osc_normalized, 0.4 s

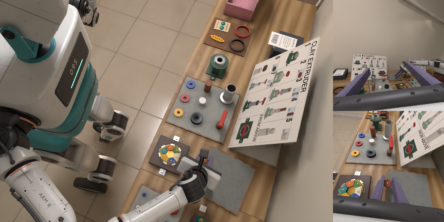R 580 -94 67, 19 58 -79, 95 -31 0, 26. L 266 321 391, 81 -58 -7, -53 -78 33, 128. Base. Camera 481 -360 1011, -7 40 -91, 98 19 1

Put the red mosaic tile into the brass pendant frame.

[-0.316, 0.013, -0.003, 0.005, -0.003, 0.471, 0.72, 0.000, 0.000, 0.000, 0.000, 0.000, 0.000, -1.00, 0.000, 0.000, 0.000]
